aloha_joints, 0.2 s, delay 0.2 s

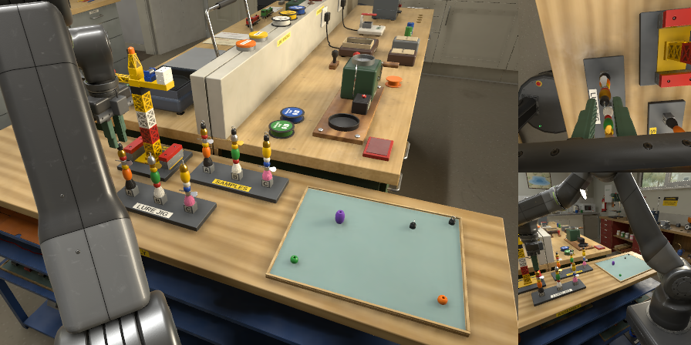R joints -62 44 65 0 72 -42, 391 491 182, -1 0 -100, 97 24 0, 22. Torso joints 461. Base. Camera -19 -256 624, 64 50 -58, 60 -80 -3
[-1.086, 0.762, 1.128, 0.006, 1.251, -0.725, 0.20, 0.461, 0.000, 0.000, 0.000]

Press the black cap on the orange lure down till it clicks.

[-1.088, 0.764, 1.133, 0.003, 1.240, -0.593, 0.20, 0.462, 0.000, 0.000, 0.000]
